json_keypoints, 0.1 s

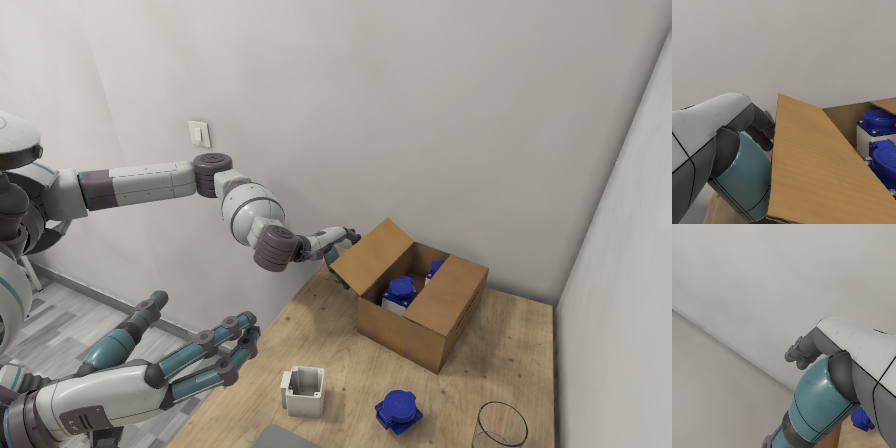R 503 -465 377, 70 72 4, 71 -70 10, 119, tips 21 -14 152, 30 130 154, 6 130 155. L 866 -91 99, 56 -7 -82, -63 -68 -37, 100, tips 22 2 154, 30 -118 155, 6 -119 155. Camera 548 -845 715, 29 81 -51, 94 -33 1
{"right": {"points": [419.7, -550.4, 372.7, 454.1, -416.1, 370.6, 552.8, -513.0, 383.9], "thumb": [21.3, -13.5, 151.9], "index": [30.0, 129.6, 153.6], "middle": [5.7, 130.2, 154.5]}, "left": {"points": [798.8, -81.9, 197.4, 828.2, -131.5, 76.2, 904.5, -50.0, 121.2], "thumb": [21.7, 2.4, 153.5], "index": [29.8, -118.3, 155.2], "middle": [5.5, -118.6, 154.6]}}

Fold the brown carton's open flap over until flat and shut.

{"right": {"points": [419.1, -550.6, 372.8, 453.5, -416.2, 370.7, 552.2, -513.2, 384.0]}, "left": {"points": [807.5, -96.5, 237.1, 837.0, -146.1, 115.9, 913.4, -64.6, 161.0], "thumb": [21.8, 2.3, 153.6], "middle": [5.6, -119.3, 154.6]}}
